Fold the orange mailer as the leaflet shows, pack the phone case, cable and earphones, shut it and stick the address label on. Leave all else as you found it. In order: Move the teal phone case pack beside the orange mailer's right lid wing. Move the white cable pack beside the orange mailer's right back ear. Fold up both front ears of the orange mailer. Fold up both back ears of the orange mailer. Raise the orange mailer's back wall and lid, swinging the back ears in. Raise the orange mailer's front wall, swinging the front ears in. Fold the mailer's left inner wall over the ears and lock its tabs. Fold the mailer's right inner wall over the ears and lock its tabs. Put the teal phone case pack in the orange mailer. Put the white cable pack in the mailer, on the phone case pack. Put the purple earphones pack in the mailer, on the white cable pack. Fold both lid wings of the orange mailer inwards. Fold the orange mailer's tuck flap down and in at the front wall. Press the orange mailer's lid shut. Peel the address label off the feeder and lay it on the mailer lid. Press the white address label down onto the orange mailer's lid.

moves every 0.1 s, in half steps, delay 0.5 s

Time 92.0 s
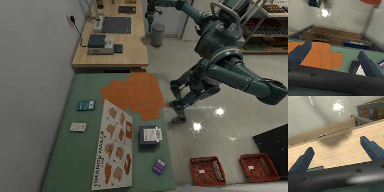C557 R520662545500600500500500400110e585623578 L577662367499600500501500400110e642605329

hold
L499500502
L498502506504498501500
L494504513509494502500
L489506525516490503500
L483508535523486504500
L478508547529480503500
L473506556534476503500
L470504563541472504500
L466496574548464502500
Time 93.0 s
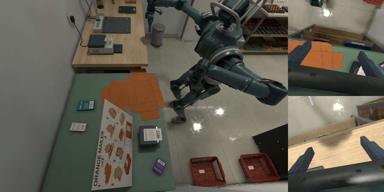C557 R520662545500600500500500400110e585623578 L576663369498600504503504400110e641607328

L464486585556458495500
L461476593562454489500
L456464591568448482500
L452450590573444473500
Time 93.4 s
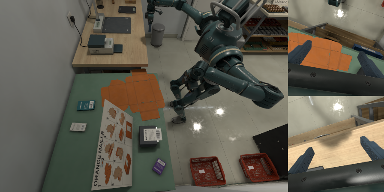C557 R520662545500600500500500400110e585623578 L571664379494596525518526405110e639612327

L446440585578444464500
L441432576584444456500
L434428562588444446500
L427428548591444436500
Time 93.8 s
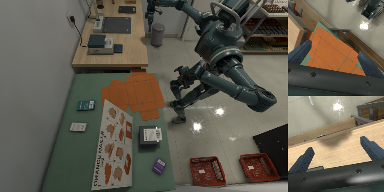C557 R519662545500600500500500400110e585623578 L563661397484579559546559434110e635619325

L420434535593448427500e458552503
L415446522596452421500e454542508
L412460511597454414500e450544513
L409484502598458407500e451550514
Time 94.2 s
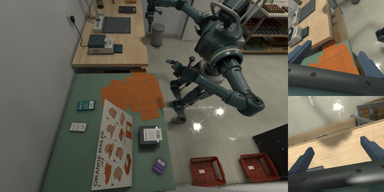C557 R519662545500600500500500400110e585623578 L551648414470542586579562498110e628629324

L412506496599460403500e446544520
L416534497596462400500e448544521
L426556500591464399500e445536524
L442562500587466404500e450528525
